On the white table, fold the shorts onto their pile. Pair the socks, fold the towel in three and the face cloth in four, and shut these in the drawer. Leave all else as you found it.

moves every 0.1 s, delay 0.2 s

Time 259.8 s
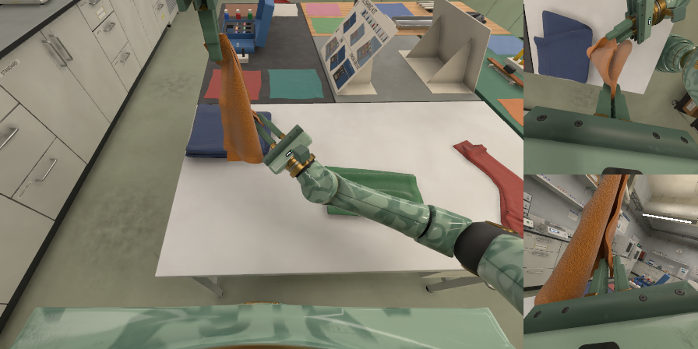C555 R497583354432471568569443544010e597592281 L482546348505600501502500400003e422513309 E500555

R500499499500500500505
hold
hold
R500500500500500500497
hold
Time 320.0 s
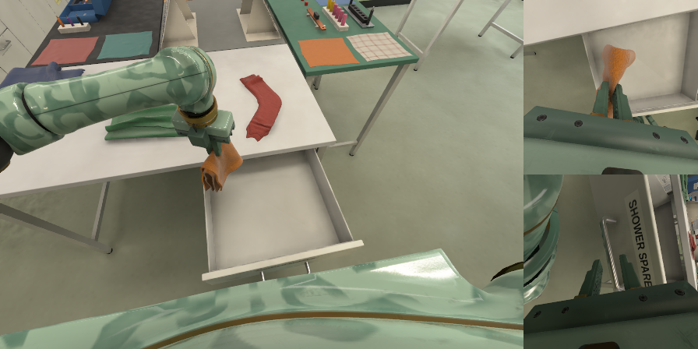C558 R525669268444554563489420559030e596588202 L473604336500599511597502475009e408551297 E490558

R507487503496498501500 L502509504501516503500
R507487504495499501500 L503509505502516503500
R506486504495499500500 L503509505502515503500
R506485505496499500500 L503510504502515503500e507511500
R506485506496499501500 L503511504501516504500e507513499
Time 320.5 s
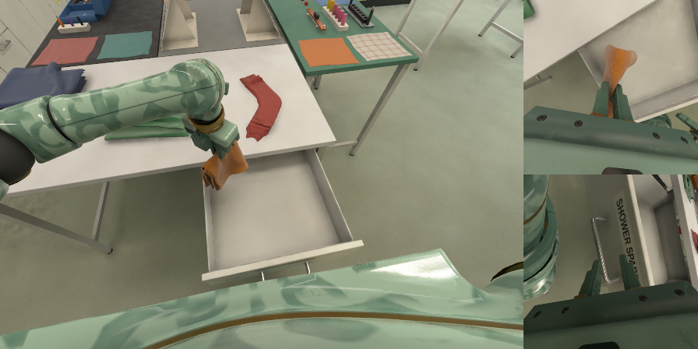C558 R528662270442559556488425565030e599583199 L474610339498599514585509448009e411556297 E490558

R507485507496498501500 L503511505501516504500
R508485507496498501500 L503511505502515503500
R508484507496499501500 L503511504502516503500
R507483507496499500500 L502512504502516503500
R508483508496499500500 L502512505501515503500
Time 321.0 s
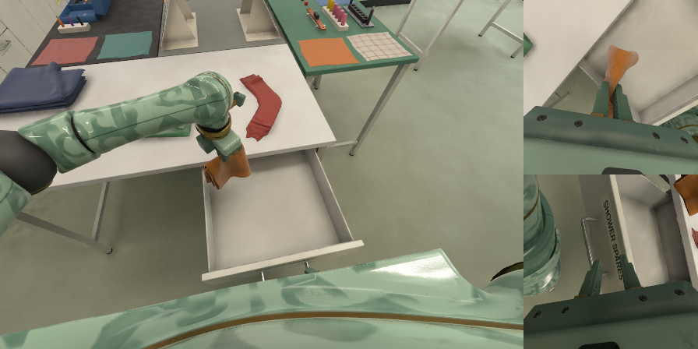C558 R532654273439562550487430570030e601579198 L476615341497599517568515428009e414561296 E490558

R509483509496499501500 L502513505501515503500
R510483510495498501503 L503513505502515503500
R510482512495499500500 L503514504502512503500
R511481515495499500500 L502515504502508504500
R512480520495499500500 L501516505503506503500
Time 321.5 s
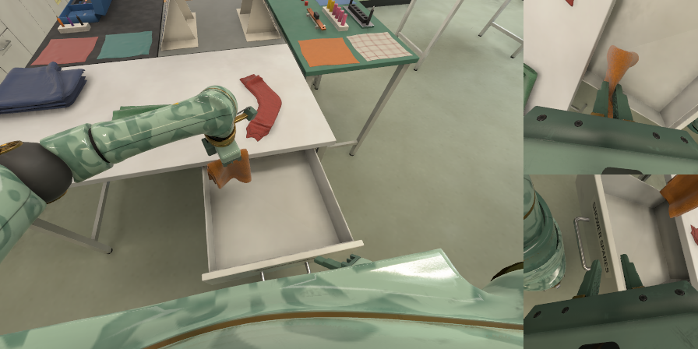C558 R537644279438566542485437576033e607576200 L477624344496598521542521412009e418566295 E490558

R513479524494500500500 L502517505503505503500
R513479528494500500500 L502517505503505503500
R514478532495499500504 L501518505503505503500
R515477535495499500500 L501520505502506503500
R516477538494500500504 L502520506502506503500
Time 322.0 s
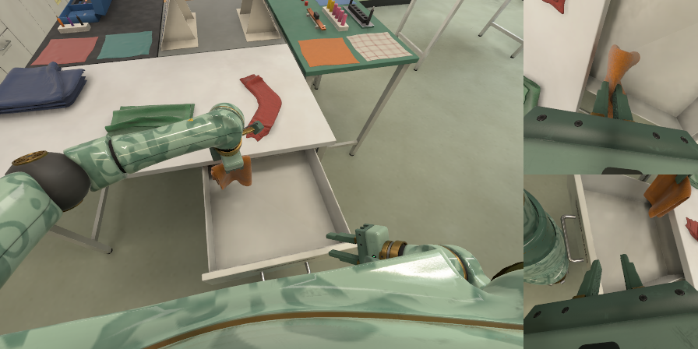C558 R545632293438570534484446583034e616578213 L478633347492596526532527409009e422571294 E490558

R516476540494500500500 L502521506503505503500
R517476541495499500500 L501521505503505503500
R517475543495499500500 L501521505503506503500
R516476541495500500500 L500520505503505503500
R510485525 L500512503502503502500
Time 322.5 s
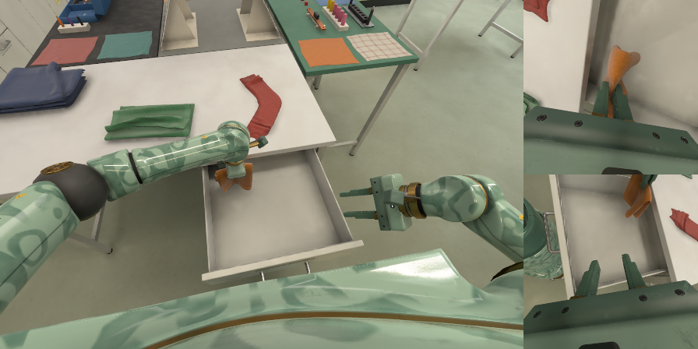C558 R553620312437574526483454587038e626577234 L478644350490595530522532408009e426575293 E490558

R503495508499500500503 L500504500
L500499499
hold
hold
hold
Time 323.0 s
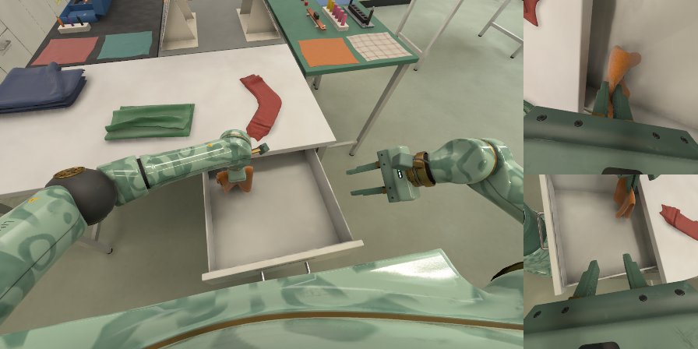C558 R556615321438575523483458589041e629574247 L479649352489594533518535408009e429578293 E490558

hold
hold
hold
hold
L500500500500501501500
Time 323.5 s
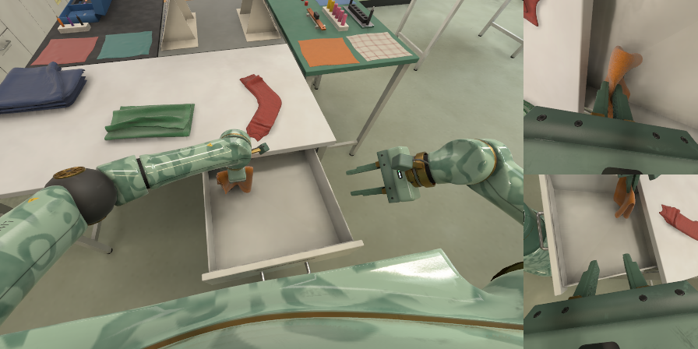C558 R556615321438575523483458589041e629574247 L479649352489594533518534408009e429578292 E490558

hold
hold
hold
hold
hold
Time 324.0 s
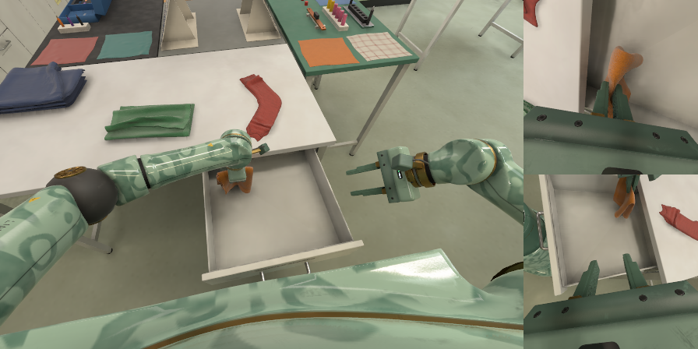C558 R556615321438575523483458589041e629574247 L479649352488594533517534408009e429578292 E490558

hold
hold
hold
hold
hold
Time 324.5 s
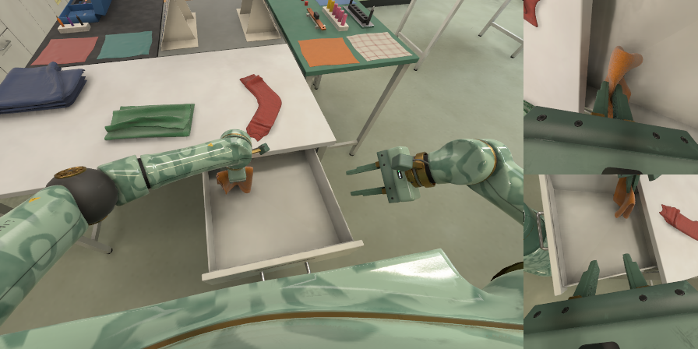C558 R556615321438575523483458589041e629574247 L479649352488594533517534408009e429578292 E490558

hold
hold
hold
hold
hold
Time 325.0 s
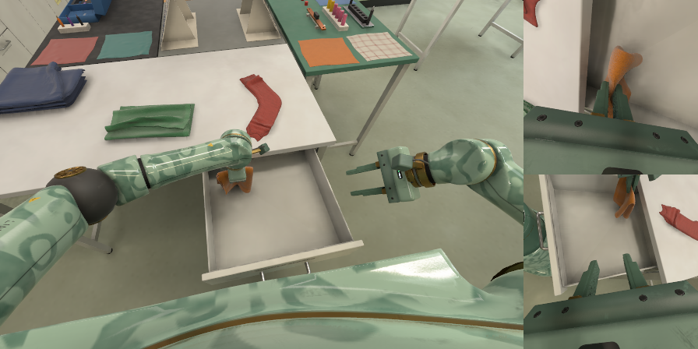C558 R556615321438575523483458589041e629574247 L479649352488594533517534408009e429578292 E490558

hold
hold
hold
hold
hold
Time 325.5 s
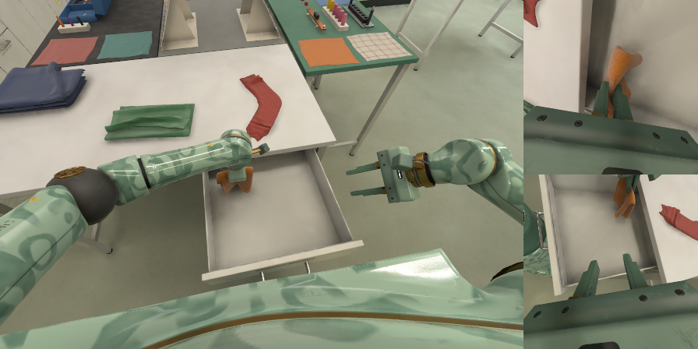C558 R556615321438575523483458589041e629574247 L479649352488594533517534408009e429578292 E490558

hold
hold
hold
hold
L501506497501500500500
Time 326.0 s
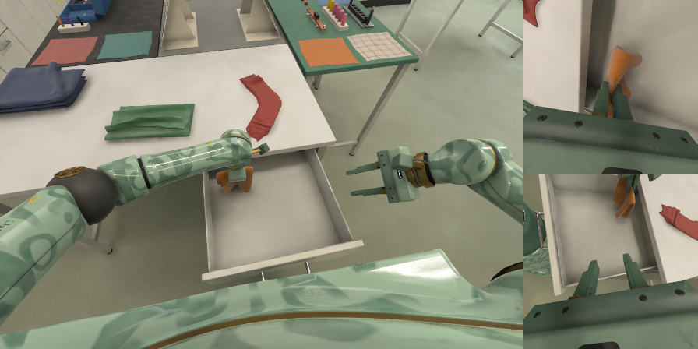C558 R556615321438575523483458589041e629574247 L479649352488594533517534408009e429578292 E490558

L501512493502500500500
L502512489503500500500
L502509486503500501500
L503507483503501501500
L503506482504501501500
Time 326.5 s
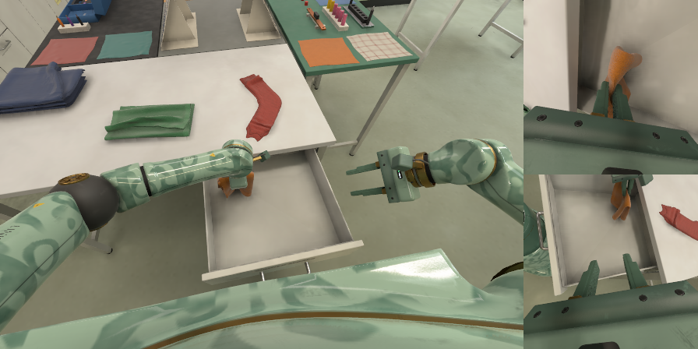C558 R556615321438575523483458589041e629574247 L479653348488593535518537409009e429580291 E490558

L503507481504500501500
L504508481504500500500
L504509481503500501500
L503509483503500501500
L503509484504500501500
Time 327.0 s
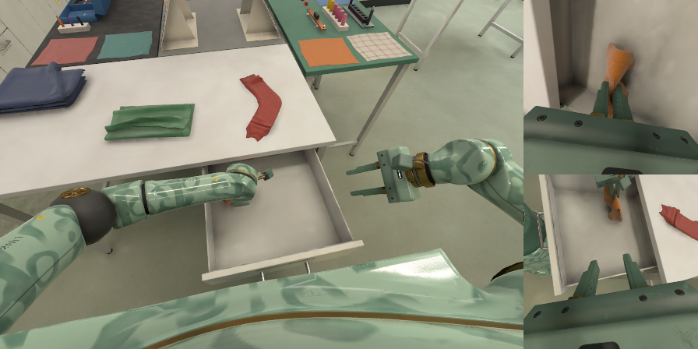C558 R556615321438575523483458589041e629574247 L481658337487590542517544412009e426586286 E490558

L502508486504500501500
L503509487504500500500
L502508489503500500500
L501505493
L500501498501500500500
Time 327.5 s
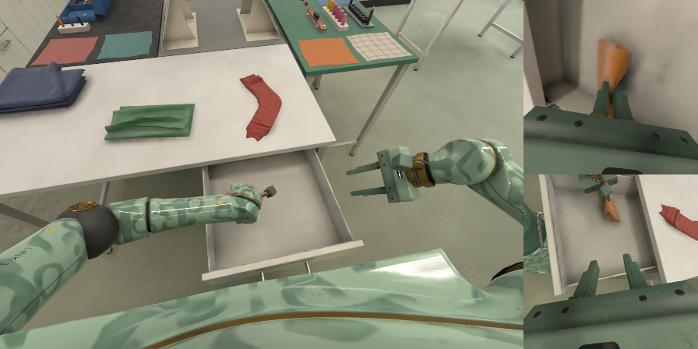C558 R556615321438575523483458589041e629574247 L483663330486587547517549414009e427590282 E490558

Le501497503
hold
hold
hold
hold
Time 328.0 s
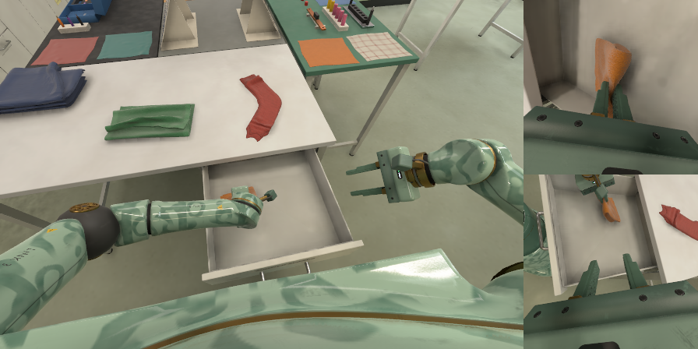C558 R556615321438575523483458589041e629574247 L483664329486587548517550415009e427590282 E490558

hold
L501505495503500501500
L502511489506500501500
L503513487508500501500
L502513488508500501500
L501513490507501502500
L502512491507501502500
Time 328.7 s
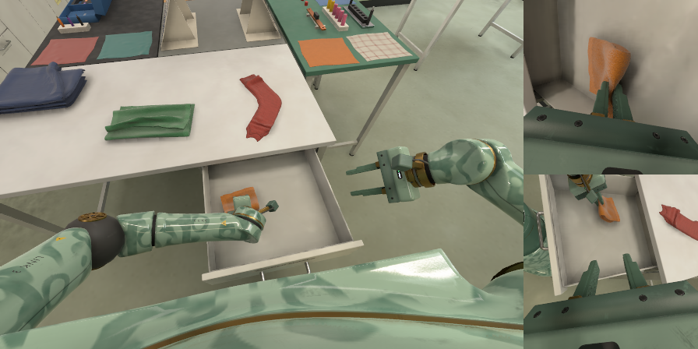C558 R556615321438575523483458589041e629574247 L484668325484582555516557419009e428593279 E490558

L502512491507500501500
L502511492507500501500
L501506495
hold
hold
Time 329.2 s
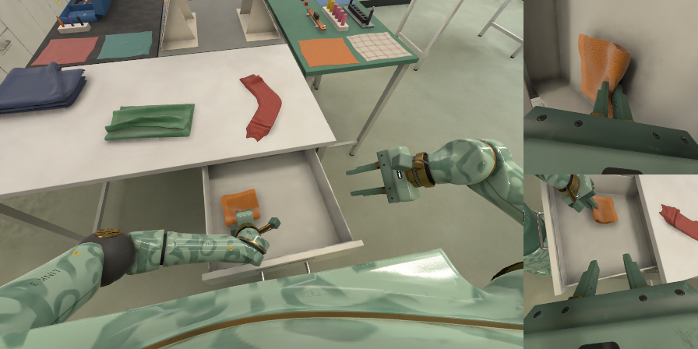C558 R556615321438575523483458589041e629574247 L485675321482574564514567427009e432599273 E490558

hold
hold
L499500500
L499500501
L499500501
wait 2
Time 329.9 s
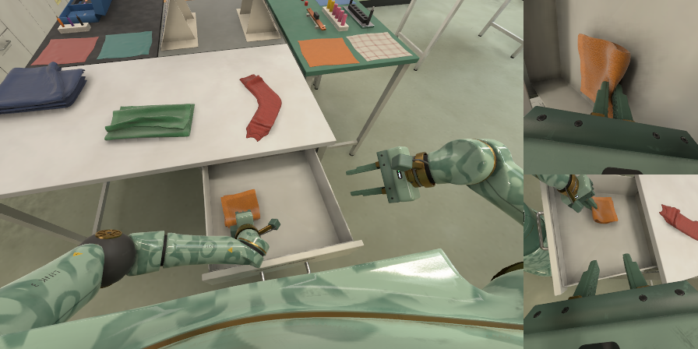C558 R556615321438575523483458589041e629574247 L485675321482574564514567427009e432599273 E490558

L499503503503500500500
L499506506504500501500
L499505507503500501500
L498502509502500500500
L498500510
L497500511501500500500
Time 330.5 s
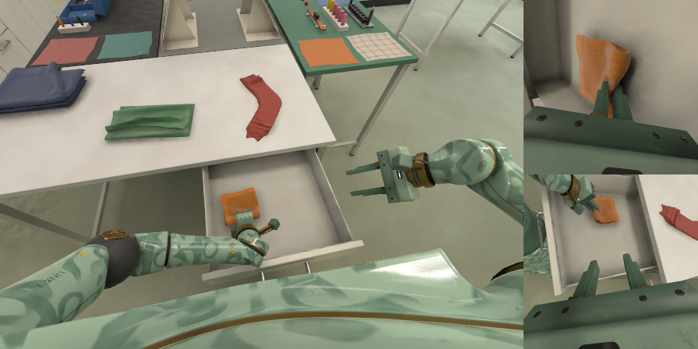C558 R556615321438575523483458589041e629574247 L484677323482572567513569429009e434599273 E490558

L497500513
L497500514501500500500
L497499515e504494508
L496499517501500500500e504494509
L495500519e504495508
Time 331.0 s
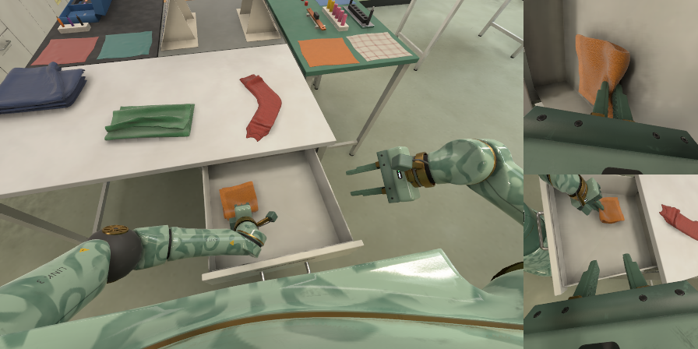C558 R556615321438575523483458589041e629574247 L482678330482571568513570430009e435598275 E490558

L494500520501500501500e505495507
L495499521
L495499520501500500500
L496499513
L499499504
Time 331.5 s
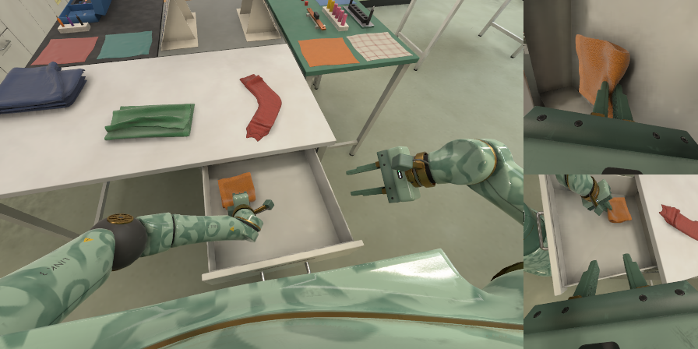C558 R556615321438575523483458589041e629574247 L480677340481570569513571431009e438595279 E490558

L500499500501500500500
hold
hold
hold
hold
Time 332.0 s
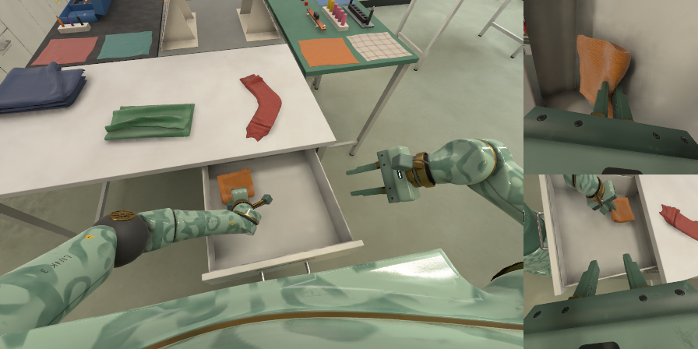C558 R556615321438575523483458589041e629574247 L479677343481570569513572432009e439594280 E490558

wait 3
L500500500500500500509
hold
L500499500501500500510
L500499499501500500506
hold
L500499499500500500497
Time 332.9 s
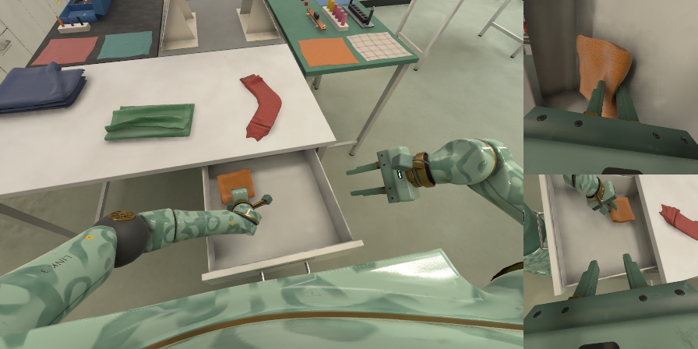C558 R556615321438575523483458589041e629574247 L479677343481569570513572432016e439594280 E490558

hold
hold
L500500500500500500510
hold
L501499499500500500510
L501497497
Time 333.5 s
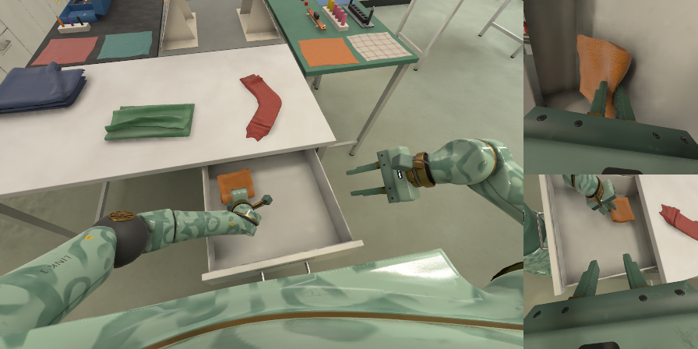C558 R556615321438575523483458589041e629574247 L479677343481569570513572432024e439594280 E490558

L501494493
L502491489
L504488486500500500503
L504485485
L503483486500500500503e489498500
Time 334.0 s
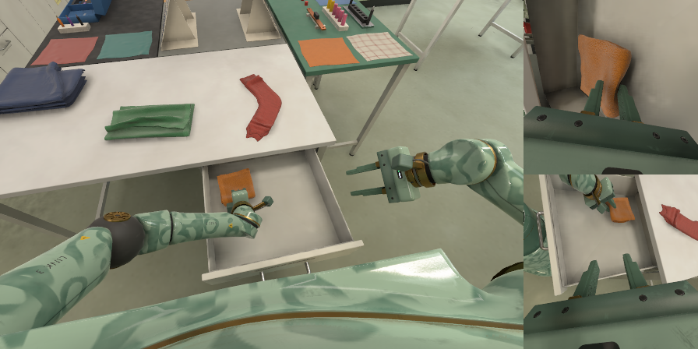C558 R556615321437575523483458589041e629574247 L480675340481569570513572432025e436594279 E490558

L501482487498500499500
L498480489495501498503
L494476489493501498500
L491471488492501498503
L488468488492501497500e471486504
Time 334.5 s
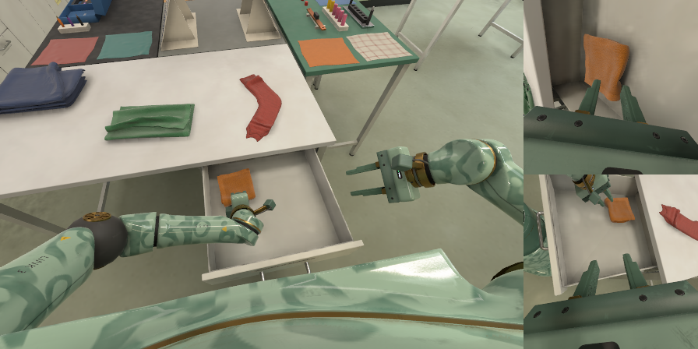C558 R556615321437575523483458589041e629574247 L481664332484573566514568428034e425592279 E490558

L485467489492501497503
L484467491492501498500
L484468493492501498503
L484470494493500497500
L484471496494500497503
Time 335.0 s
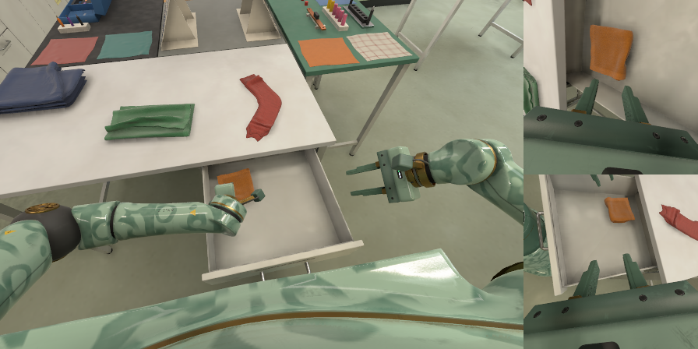C558 R556615321437575523483458589041e629574247 L474646326489583555515556418043e410584280 E490558

L483472496495501497500e478480501
L483472496495501497503e478478500
L483472497495500497500
L482473497495501497504
L481473497495501497500
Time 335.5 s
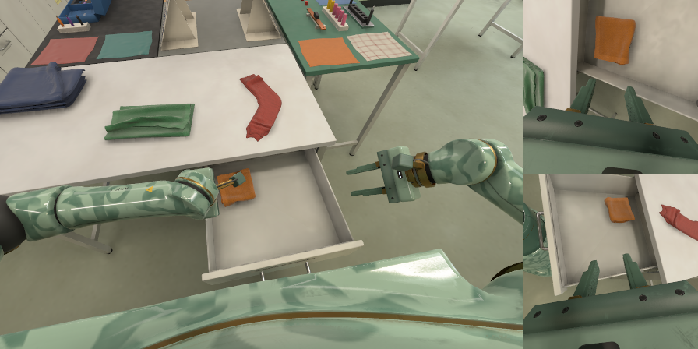C558 R556615321437575523483458589041e629574247 L465630323495589546517546413049e397573279 E490558

L481473497494501498503
L481474498494501498500
L480475498495500497500
L486482499497500497500
L494492500
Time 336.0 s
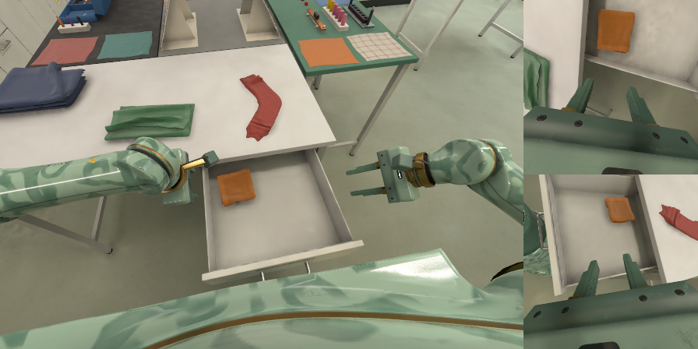C558 R556615321437575523483458589041e629574247 L455617322500593538517537409056e388564276 E490558

L499498500499500500500
hold
hold
hold
L500500500 B500503500
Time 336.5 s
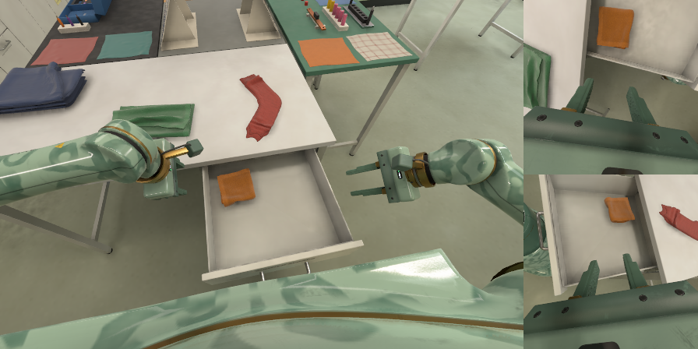C558 R556615321437575523483458589041e629574247 L452612322502594535518534408056e384560274 E490558

B501510500
B502518500
B502527501
B502535501
R499499499 B503542501
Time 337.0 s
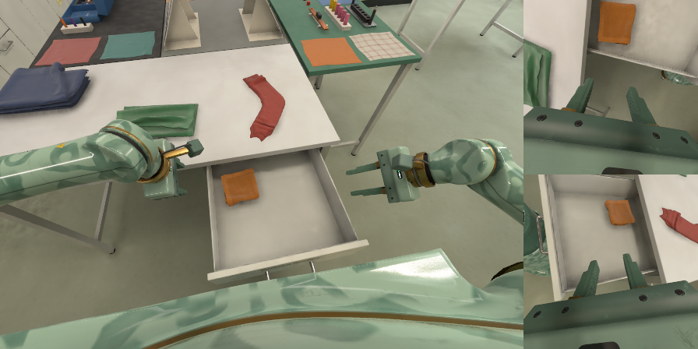C558 R556615321437575523483458589041e629574247 L452612322502594535518534408056e383560274 E490558

B504548501
B504552501
B504556501
B505559501
B505561502
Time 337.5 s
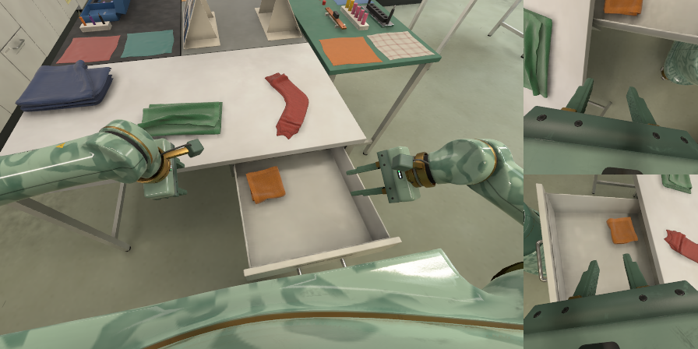C558 R556615321437575523483458589041e632574247 L452612322502594535518534408056e387560274 E490558

B504560502
B504559501
B504556501
B504552501
B504547501
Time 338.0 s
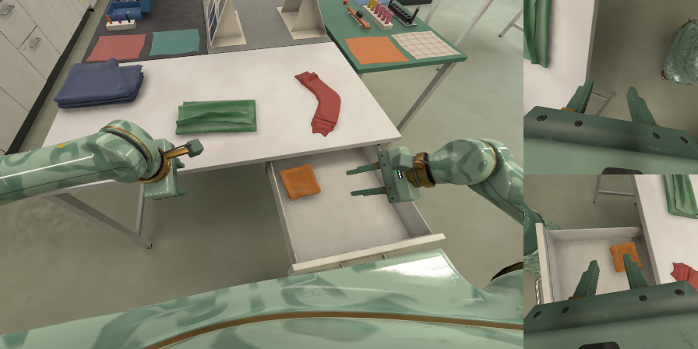C558 R556615321438575523483458589041e629574247 L452612322502594535518534408056e384560274 E490558

B503541501
B502534501
B502526501
B502518500
B501509500
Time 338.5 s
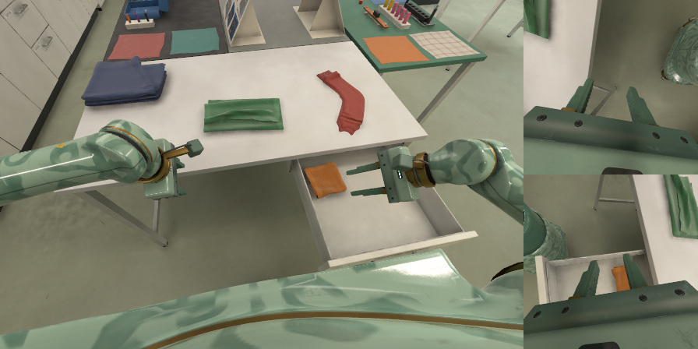C558 R556615321438575523483458589041e631574247 L452612322503594535518534408056e386560275 E490558

hold
B503499500
B506499500
B509500500
B511501500
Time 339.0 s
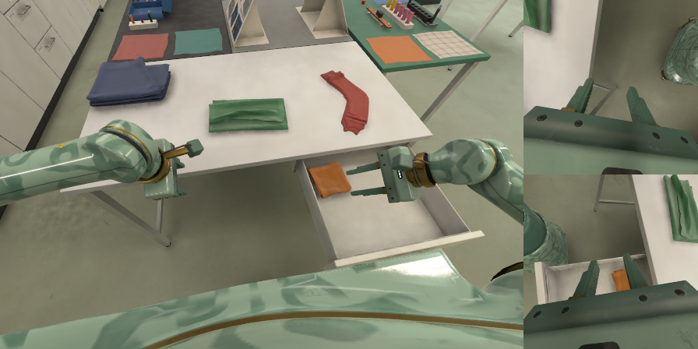C558 R556615321437575523483458589041e629574247 L452612322502594535518534408056e383560275 E490558

B514500500
B517500500
B520500500
B522500500
B523500500
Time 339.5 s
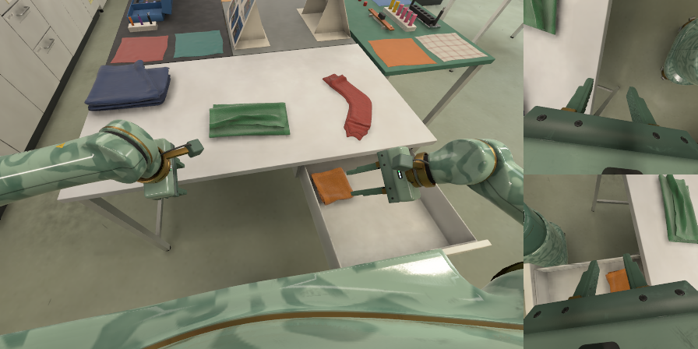C558 R556615321437575523483458589041e629574246 L452612322502594535518534408056e384560273 E490558

B525500500
B528500500
B529500500
B530500500
B532500500
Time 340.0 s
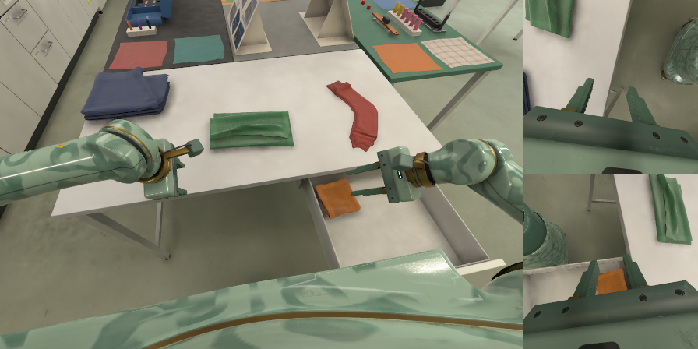C558 R556615321437575523483458589041e629574245 L452612322502594535518534408056e384560273 E490558

B533500500
B533500500
B533500500
B534500500
B534500500
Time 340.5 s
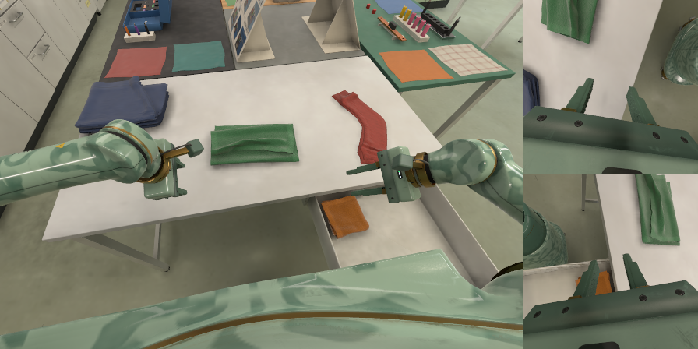C558 R556615321438575523483458589041e629574245 L452612322502594535518534408056e384560272 E490558

B533500500
B533500499
B532500499
B531500500
B529500500
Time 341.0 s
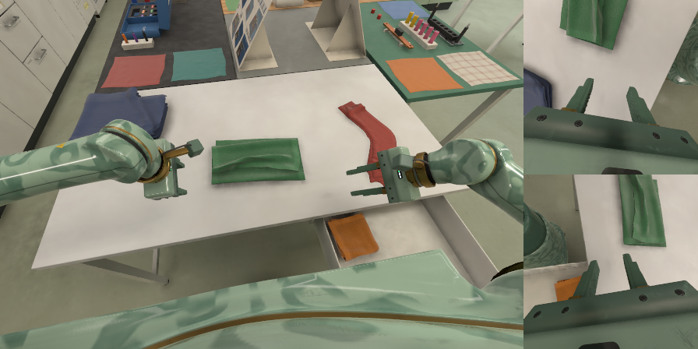C558 R556615321438575523483458589041e629574247 L452612322502594535518534408056e384560274 E490558

B528500500
B526500500
B524500500
B522500500
B520500500
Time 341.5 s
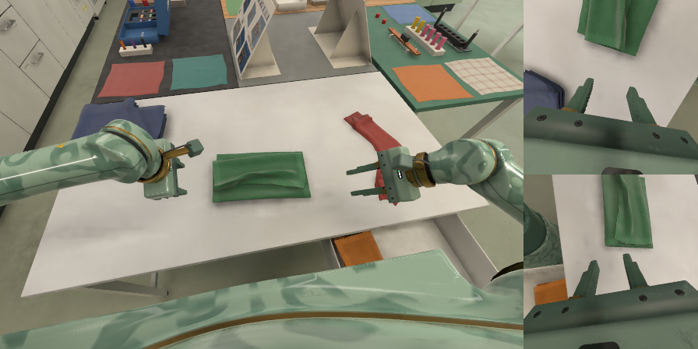C558 R556615321438575523483458589041e629574247 L452613322502594535518534408056e384560274 E490558

B518500500
B515500500
B512500500
B509500500
B507500500
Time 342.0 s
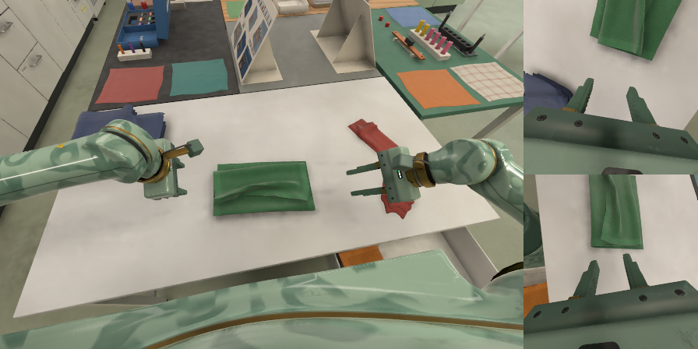C558 R556615321438575523483458589041e629574247 L452613322502594535518534408056e384560274 E490558

hold
hold
hold
hold
L500500500
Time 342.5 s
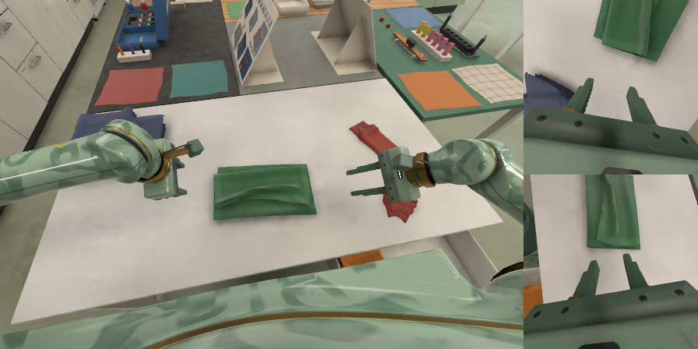C558 R556615321438575523483458589041e629574247 L452612322502594535518534408056e384560274 E490558

hold
hold
E499500
E486499
E459496
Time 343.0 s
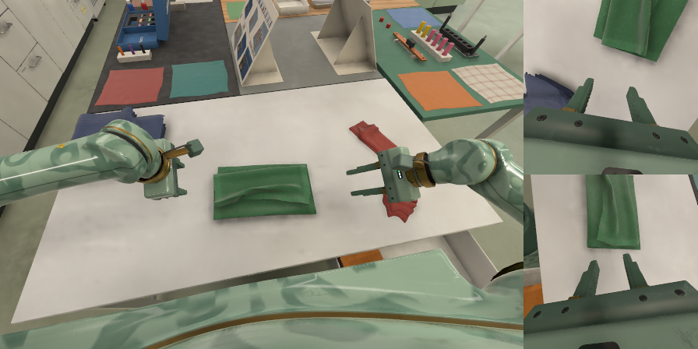C558 R556615321437575523483458589041e629574247 L452612322502594535518534408056e384560274 E490558

E428493
E408490
E409490
E431492
hold
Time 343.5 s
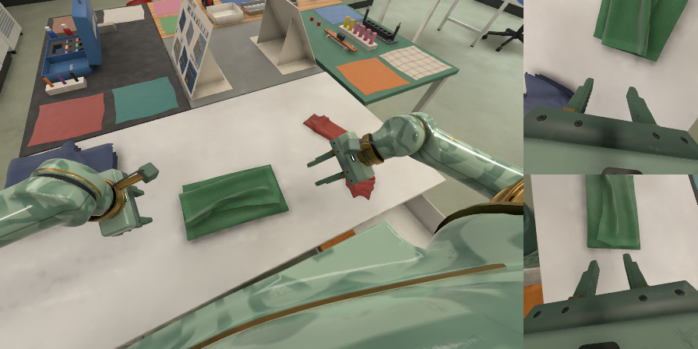C556 R524615334433575500453458578041e618575290 L426613299490594534548534419056e379561231 E470556

hold
hold
hold
hold
hold
hold
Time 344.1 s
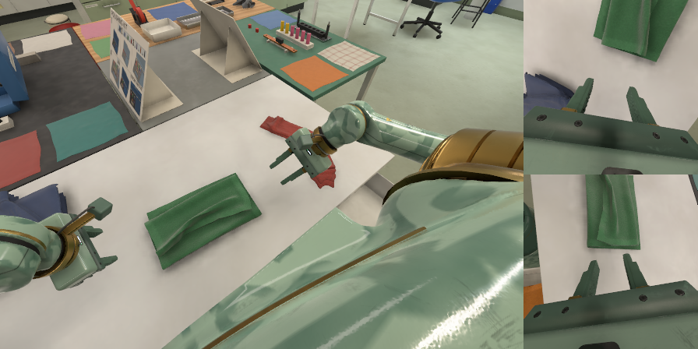C555 R511616336434575491443458571041e610575305 L418613288486594532559534427056e381561214 E462555

R507500513500501496500
R514501526500502491503
R517502532500503489500
R517502531501503489500
R517501530501503490500
R517501529500503490503
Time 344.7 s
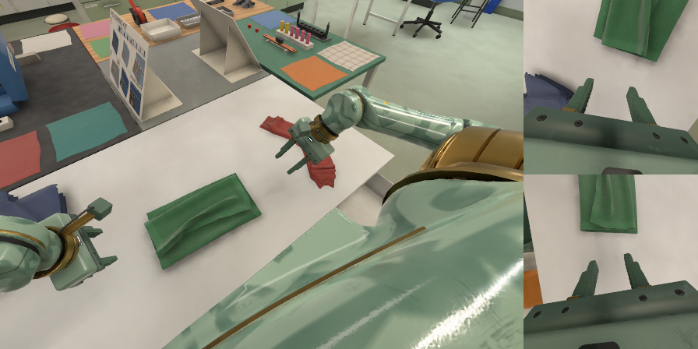C555 R517617349445583494440466573044e609567314 L418613288486594532559534427056e381561214 E462555

R517502529500503489500e492484520
R517502530501503489500
R517501529501503489500
R517501528501502489503
R516501528501502490500
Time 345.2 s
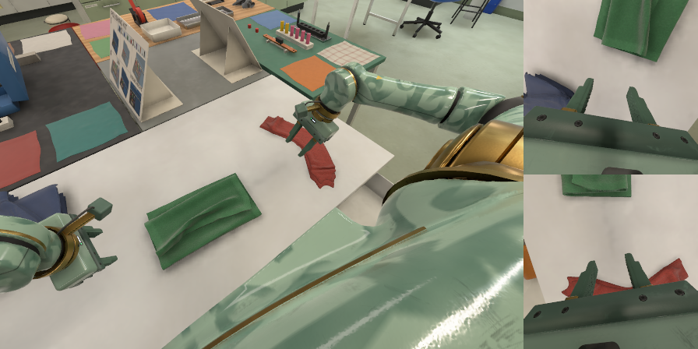C555 R527618365463593496439478576047e605559324 L418613288486594532559534427056e381561214 E462555

R516502527500503490500
R516504526500502490500
R516505527501501491500
R516508526501500492500
R517512526501500491503
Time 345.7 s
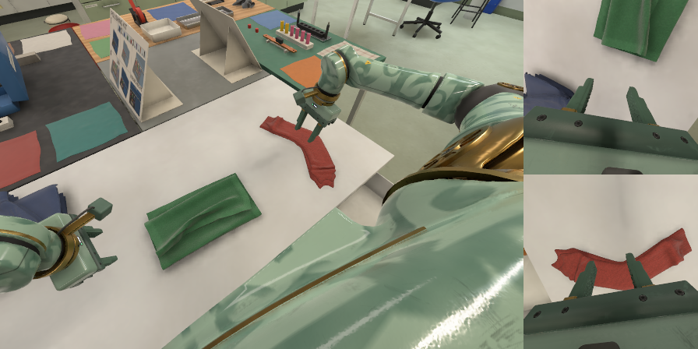C555 R535619380480598498439489578050e598560331 L418613288486594532559534427056e381561214 E462555

R516515525501501491500
R516517525502501492500
R516518525502500492500
R515517522501500492500
R509511513501500495500
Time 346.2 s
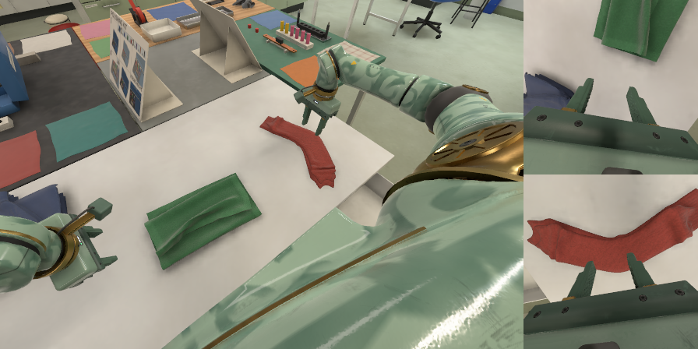C555 R544628394495600499438497579053e589565336 L418613288486594532559534427056e381561214 E462555

R503504504501500498500
hold
hold
R496515500
R493529501
